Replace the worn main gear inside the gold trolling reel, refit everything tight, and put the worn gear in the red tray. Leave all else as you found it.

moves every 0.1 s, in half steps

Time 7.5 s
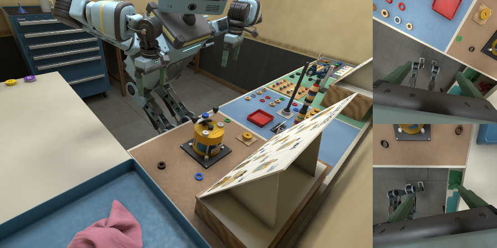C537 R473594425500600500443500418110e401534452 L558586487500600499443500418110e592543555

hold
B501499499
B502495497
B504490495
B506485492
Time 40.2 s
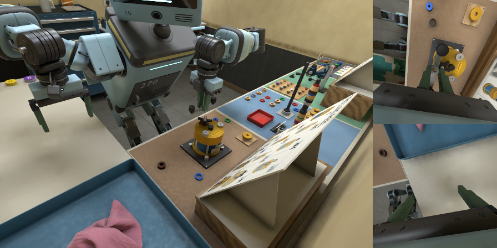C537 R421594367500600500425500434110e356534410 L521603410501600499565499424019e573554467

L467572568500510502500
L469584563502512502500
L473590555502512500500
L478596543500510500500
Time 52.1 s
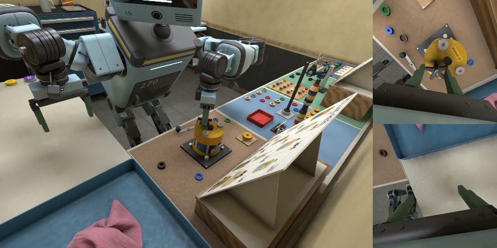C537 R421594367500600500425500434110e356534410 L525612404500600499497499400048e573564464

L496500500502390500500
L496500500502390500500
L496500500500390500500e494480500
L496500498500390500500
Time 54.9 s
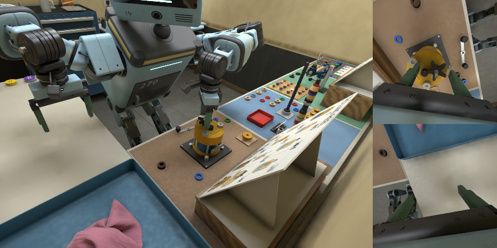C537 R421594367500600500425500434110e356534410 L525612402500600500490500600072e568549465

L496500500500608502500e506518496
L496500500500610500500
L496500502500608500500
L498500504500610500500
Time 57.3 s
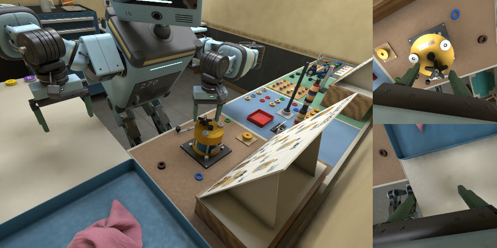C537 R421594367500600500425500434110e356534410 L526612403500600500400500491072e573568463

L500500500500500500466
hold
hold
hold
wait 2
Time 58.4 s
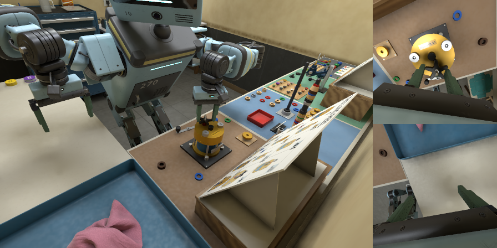C537 R421594367500600500425500434110e356534410 L526612403500600500402500479048e573568463

L498500504500396500500
L498500504500392500500
L496500502502392500500
L496500502502390500500
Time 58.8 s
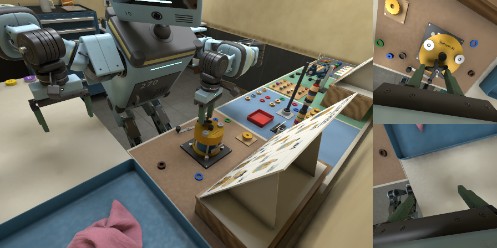C537 R421595367500600500425500434110e356534410 L526612404500600500440500420048e573566464

L496500502500390500500
L496500502500390500500e498484502
L496500500502390500500
L496500500502390500500
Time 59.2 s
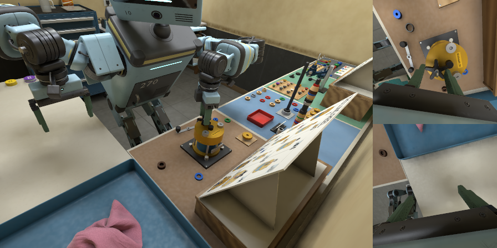C537 R421594367500600500425500434110e356534410 L525612404500600500529500404048e573563464

L496500500500392500500
L496500498500392500500e496482502
L498500498502390500500
L498500498502390500500
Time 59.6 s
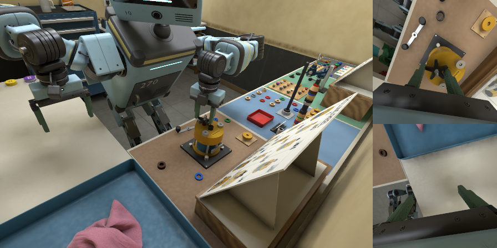C537 R421595367500600500425500434110e356534410 L524612403500600500590500457048e572559464

L498500498500390500500
L498500498500390500500
L500500498500390500500e494480502
L500500498500392500500
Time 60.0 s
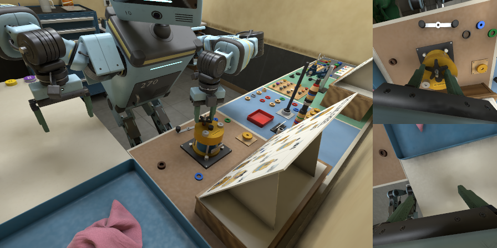C537 R421594367500600500425500434110e356534410 L524612402500600500592500539048e570556464

L500500498500392500500
L502498498500390502500
L502498500500390500500e494476506
L502498500500390500500
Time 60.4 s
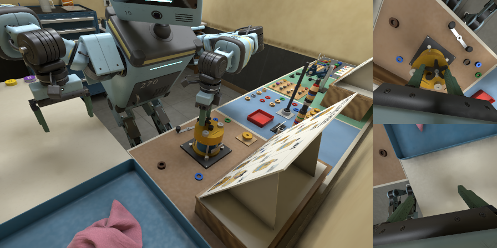C537 R421595367500600500425500434110e356534410 L525612402500600500533500595048e569552465

L502498500500390500500
L502498502500394500500
L500498502500428500500
L498498500500472500500
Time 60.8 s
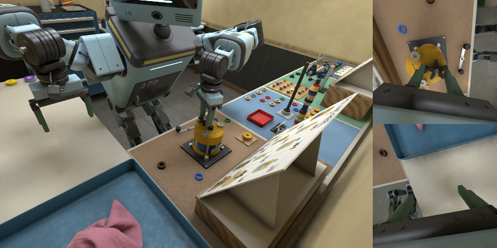C537 R421594367500600500425500434110e356534410 L526612402500600500466500594048e568548466

hold
hold
L498498500500500500524
hold
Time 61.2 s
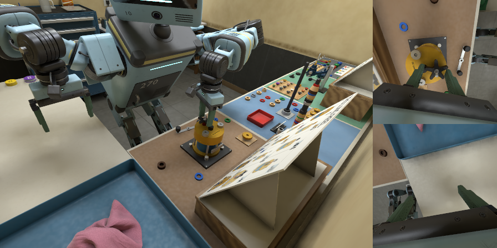C537 R421594367500600500425500434110e356534410 L526612402500600500460500592059e568548466

hold
L500500500
L500500500500518500500
L498502500500562500500
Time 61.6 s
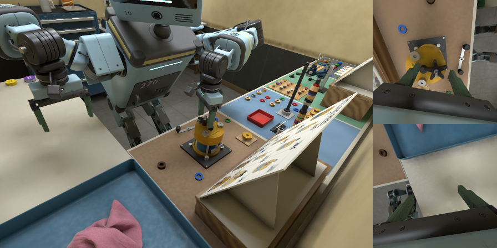C537 R421594367500600500425500434110e356534410 L525611402500600500471500596072e568548466

L496502500500596500500
L496500500500606500500e506518496
L498500500500608500500
L496500502500610500500
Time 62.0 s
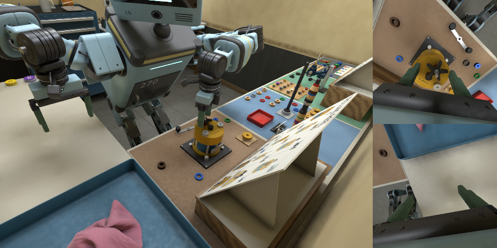C537 R421594367500600500425500434110e356534410 L524612402500600500550500587072e569552465

L498502502500610500500
L498500504500610500500
L498500504500610502500e506510502
L500500504500608500500
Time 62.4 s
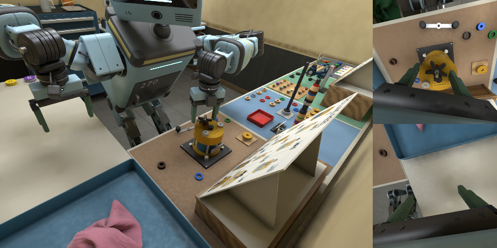C537 R421595367500600500425500434110e356534410 L524612403500600500598500521072e571556464

L500500504500610500500
L500500504500610500500
L502502504500610500500
L502500504500608500500
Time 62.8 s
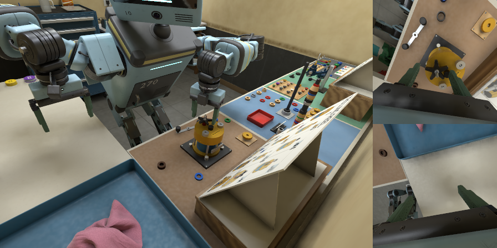C537 R421594367500600500425500434110e356534410 L524612404500600500581500441072e572560464

L502500502500608500500
L504500502500610500500e504512500
L504500502500610500500
L504500500500610502500
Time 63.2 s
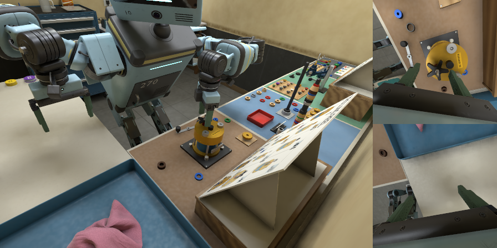C537 R421594367500600500425500434110e356534410 L525612404500600500511500401072e573563464

L504502498500610500500
L504500498500610500500e502508500
L504500498500610500500
L504500498500610500500
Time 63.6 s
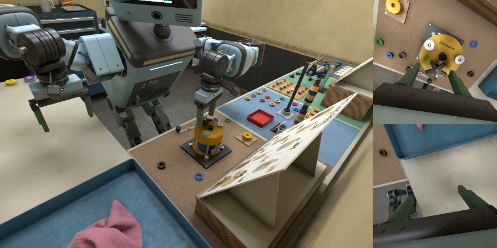C537 R421595367500600500425500434110e356534410 L526612404500600500433500426072e573566464

L502500498500608500500
L502500496500608500500e498502498
L502502496500594500500
L500500498500550500500
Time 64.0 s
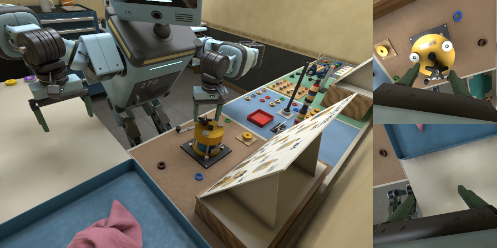C537 R421594367500600500425500434110e356534410 L526612403500600500401500489072e573567464

hold
hold
L500500500500500500466
hold
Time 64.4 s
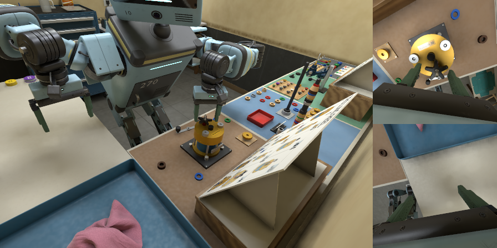C537 R421594367500600500425500434110e356534410 L526612403500600500400500491059e573567463

hold
hold
hold
hold
L500500502500482500500
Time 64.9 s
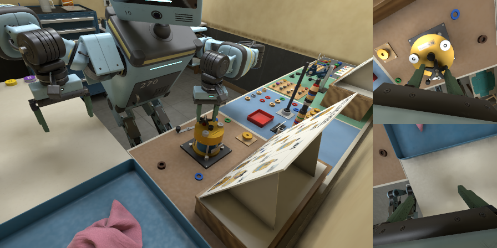C537 R421594367500600500425500434110e356534410 L526612403500600500400500491048e573567463

L500500502500440500500
L498500504500404500500
L498500504500392500500
L496500504500390500500
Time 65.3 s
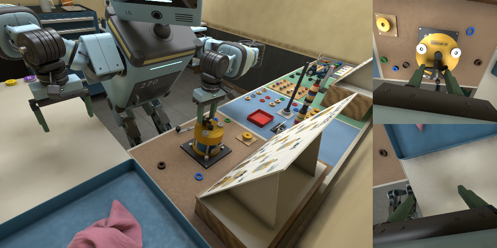C537 R421594367500600500425500434110e356534410 L526612404500600500424500435048e573566464

L496500504500390500500
L496500502502390500500e498484500
L496500502502390500500
L496500500500390500500
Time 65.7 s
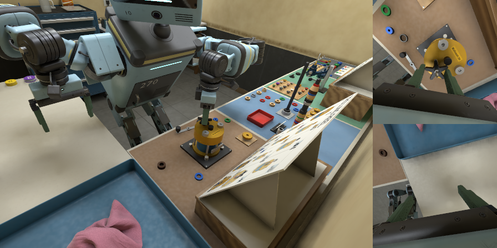C537 R421594367500600500425500434110e356534410 L525612404500600499498499400048e573564464

L496500500502390500500
L496500500502392500500
L496500498502390500500
L496500498502390500500e492482498
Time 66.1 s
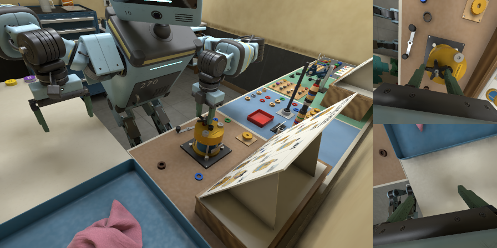C537 R421594367500600500425500434110e356534410 L524612404500600500573500432048e572561464

L498500498500390500500
L498500498500392500500
L498500496502390500500
L500500496500390500500
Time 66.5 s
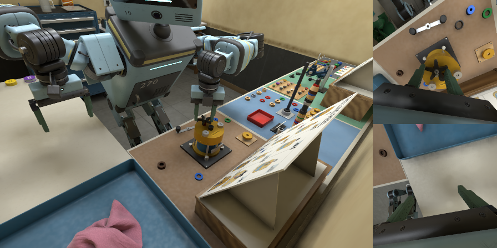C537 R421594367500600500425500434110e356534410 L524612403500600500600500508048e571558464

L500500496500390500500e494480502
L500500498500392500500
L502500498500392500500
L502500498500390500500
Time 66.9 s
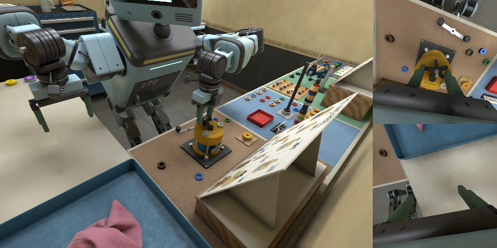C537 R421595367500600500425500434110e356534410 L525612402500600500560500580048e570554464

L502500498500390500500
L502500500500390500500e494476506
L502500500500392500500
L502500502500408500500
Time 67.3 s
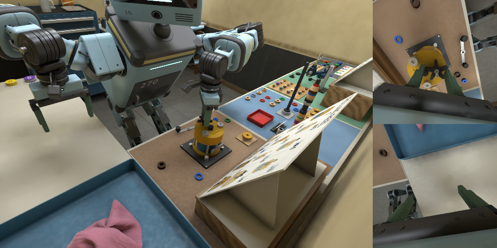C537 R421595367500600500425500434110e356534410 L525612402500600500481500598048e568549465

L500500500500450500500
hold
hold
L498500500500502500524
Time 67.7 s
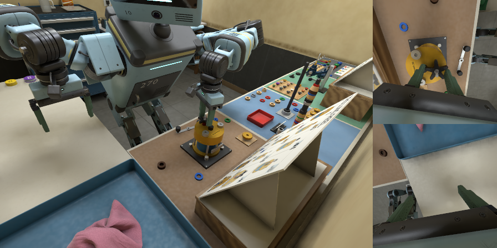C537 R421594367500600500425500434110e356534410 L526612402500600500460500592048e568548466

hold
hold
L500500500500500500500
L502500500500502500500
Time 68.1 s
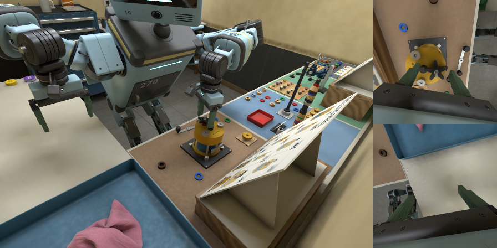C537 R421594367500600500425500434110e356534410 L525612402500600500460500592072e568548466

L500500500500538500500
L498500500500582500500
L496500500500604500500
L496500500500608500500
